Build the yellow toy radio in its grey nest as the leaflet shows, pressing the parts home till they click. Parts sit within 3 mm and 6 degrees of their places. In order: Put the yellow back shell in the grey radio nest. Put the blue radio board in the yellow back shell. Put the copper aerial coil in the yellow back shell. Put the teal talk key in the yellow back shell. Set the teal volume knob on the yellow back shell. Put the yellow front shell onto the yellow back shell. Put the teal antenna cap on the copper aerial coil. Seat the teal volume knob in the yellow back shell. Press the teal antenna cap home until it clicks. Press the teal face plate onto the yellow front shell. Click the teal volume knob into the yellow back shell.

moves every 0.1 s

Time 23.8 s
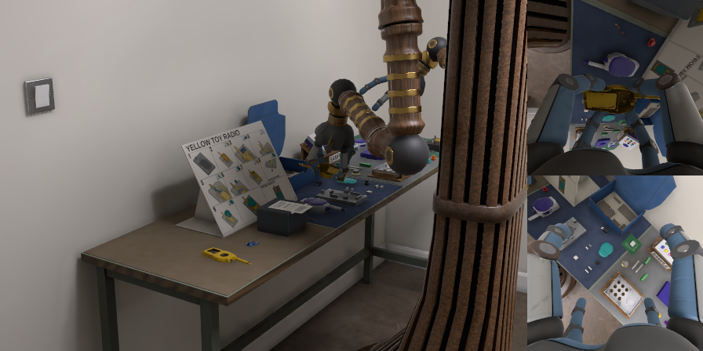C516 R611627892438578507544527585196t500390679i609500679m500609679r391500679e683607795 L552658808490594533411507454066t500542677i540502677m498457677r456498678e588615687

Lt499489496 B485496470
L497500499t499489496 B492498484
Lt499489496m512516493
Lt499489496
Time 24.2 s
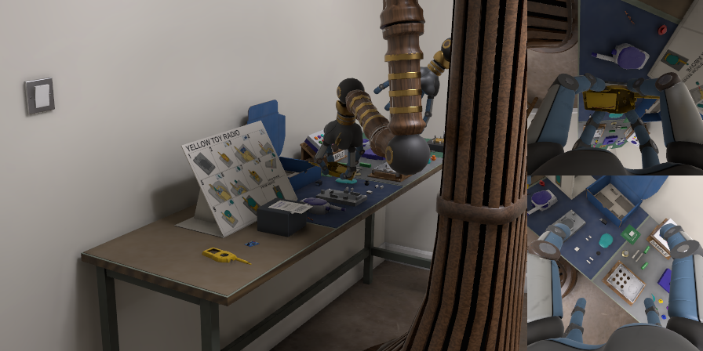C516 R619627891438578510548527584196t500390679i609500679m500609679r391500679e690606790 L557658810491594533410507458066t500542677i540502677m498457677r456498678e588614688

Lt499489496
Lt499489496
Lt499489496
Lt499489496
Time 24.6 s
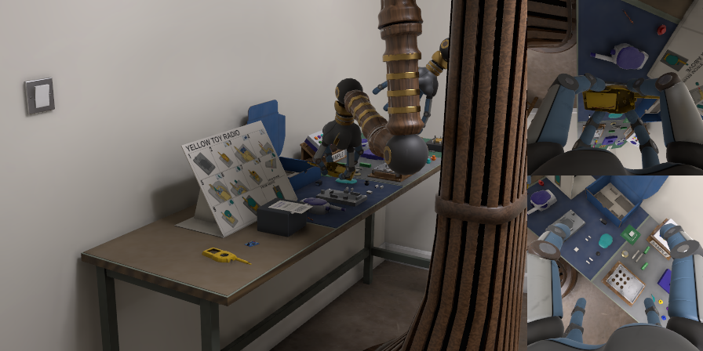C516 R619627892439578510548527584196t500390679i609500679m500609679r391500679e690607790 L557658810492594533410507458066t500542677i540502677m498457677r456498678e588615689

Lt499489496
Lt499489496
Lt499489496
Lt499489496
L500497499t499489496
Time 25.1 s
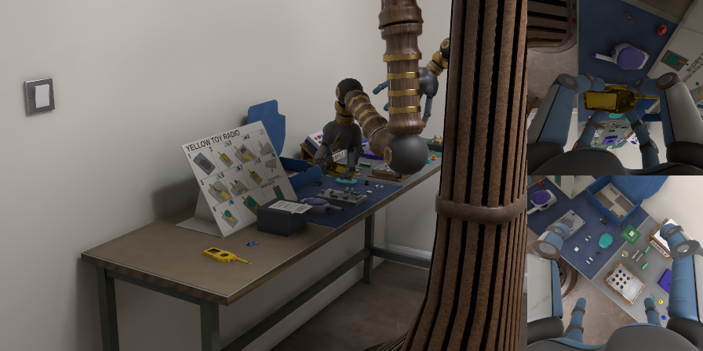C516 R619627891439578510548527584196t500390679i609500679m500609679r391500679e690607790 L557658810492594533410507458066t500542677i540502677m498457677r456498678e588615689

L500492499t499489496
L500487499t499489496
L500485499499501500500t499489496
L502491505496504500500t499489496
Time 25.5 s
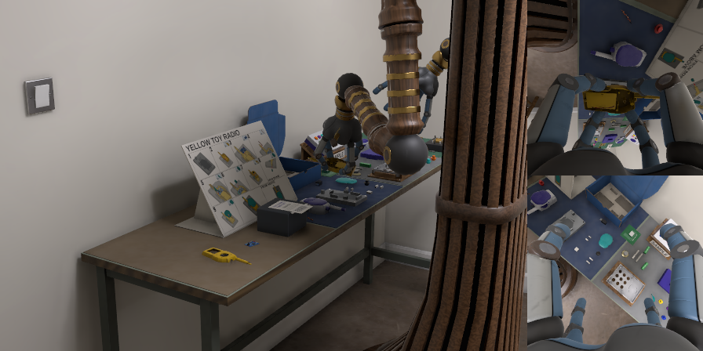C516 R619627891439578510548527584196t500390679i609500679m500609679r391500679e690607790 L557653810492594533409507458066t500542677i540502677m498457677r456498678e588615690

L504502516492506499500t499489496
L507513529491508499500t499489496
L510522541492508499500t499489496
L511527546491507499500t499489496
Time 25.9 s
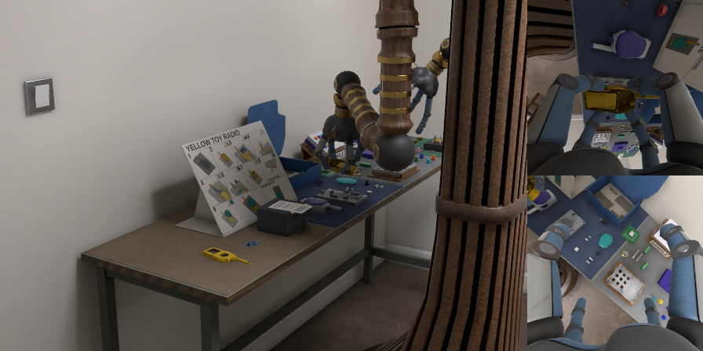C516 R619627891439578510548527584196t500390679i609500679m500609679r391500679e690607790 L560659822496597522405503468066t500542677i540502677m498457677r456498678e582617708

L510528546488506498500t499489496
L507526538487504497500t499489496
L505521526489503497500t499489496
L503517514493502498500t499489496m512517493
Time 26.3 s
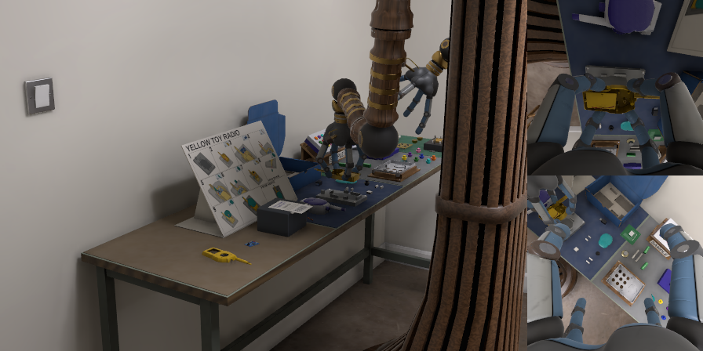C516 R619627892439578510548527584196t500390679i609500679m500609679r391500679e690607790 L563671838500600503403501474066t500542677i540502677m498457677r456498678e576615734

L501515504t499489496
L501511499500500500500t499489496
Lt499489496
L500500499t499489496
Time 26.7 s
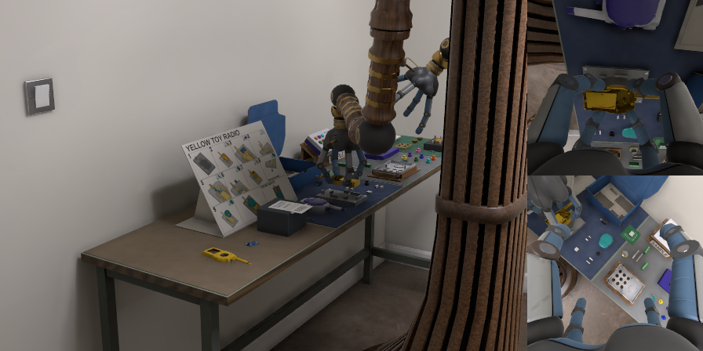C516 R619627891439578510548527584196t500390679i609500679m500609679r391500679e690606790 L564676840501600500403501475066t500542677i540502677m499457677r456498678e576614736

Lt499489496
Lt499489496
L501503498t499489496
L502511497t499489496
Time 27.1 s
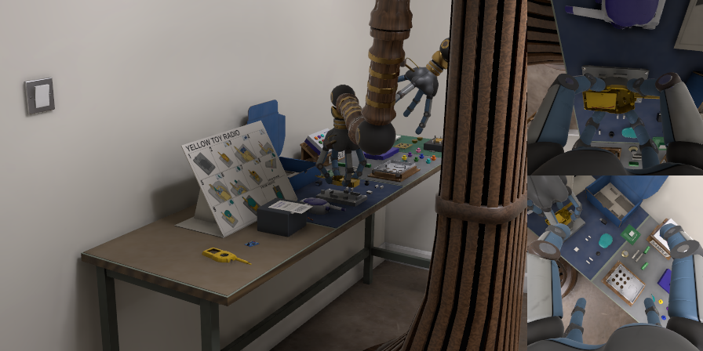C516 R619627892439578510548527584196t500390679i609500679m500609679r391500679e690606790 L564676840500600501403501475066t500542677i540502677m499457677r456498678e576614736

L502516497500499500500t499489496
L501517498t499489496
L501516498t499489496
L501512499t499489496
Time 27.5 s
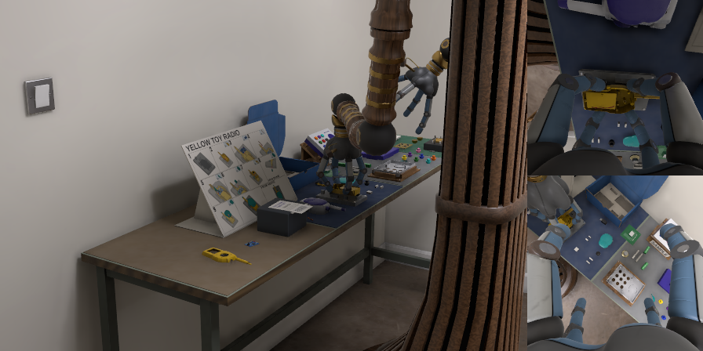C516 R619627891439578510548527584196t500390679i609500679m500609679r391500679e690606790 L564684839501600500403501474066t500542677i540502677m499457677r456498678e576614736

L500506499t499489496
L500502499t499489496
Lt499489496
Lt499489496
Lt499489496
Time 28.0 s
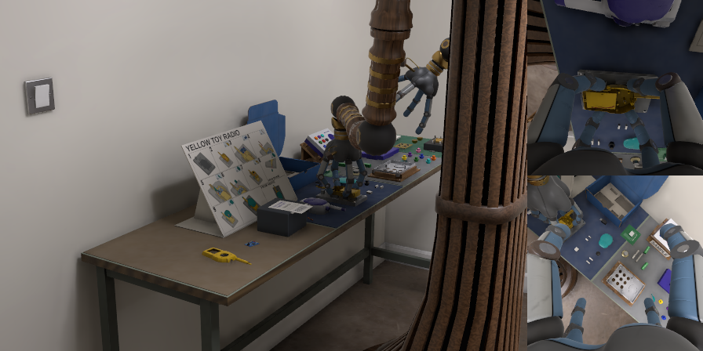C516 R619627891439578510548527584196t500390679i609500679m500609679r391500679e690606790 L564685839501600500403501474066t500543677i540503676m499457677r457498678e576614736

Lt499494498i494496498m504508497r510504497
L500500499t500501500i499500500m500501500r501500500
Li501500500m500499500r499500500
Lt500502500i502498500m500498500r499501500
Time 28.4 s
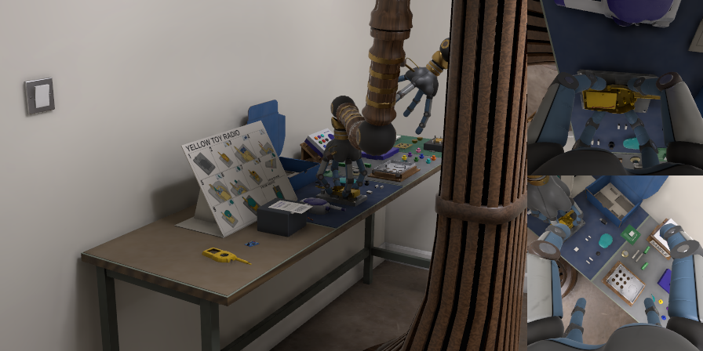C516 R619627892439578510548527584196t500390679i609500679m500609679r391500679e690607790 L564685839501600500403501474068t500544678i541505676m498456677r455496678e576614736

Lt500502500i503498500m501498500r498501500
Lt500503500i504498501m501497501r498501500
L501495498t500506500i509497501m501493501r495502500
L501489498t500505501i511496502m502491502r495502500
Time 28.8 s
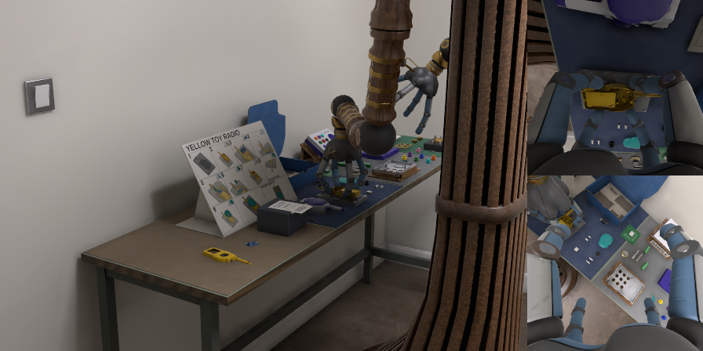C516 R619627892439578510548527584196t500390679i609500679m500609679r391500679e690607790 L564684839501600500403501474079t500549678i547502677m499451678r451498678e576614736

L500484498501500500500i510496502
L499483497t500502501i504499502m501498501r498501501
L496483492503498501500i500500501
L492484483506496502500
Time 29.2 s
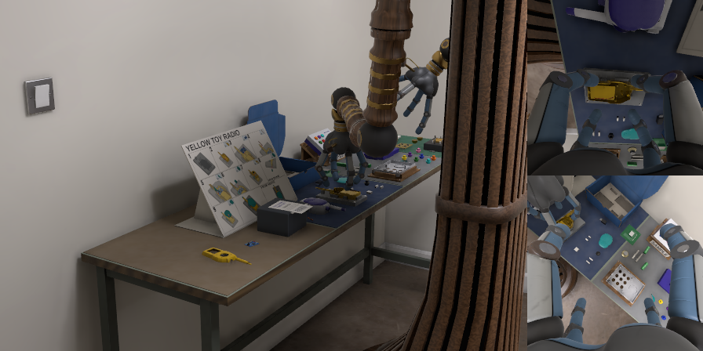C516 R619627892439578510548527584196t500390679i609500679m500609679r391500679e690606790 L563676837500600504404501472085t500552679i553500679m500448679r448499679e576615733

L487484472510493503500r499501500
L482482461513491504500
L478481454514490504500
L476481451514489504500
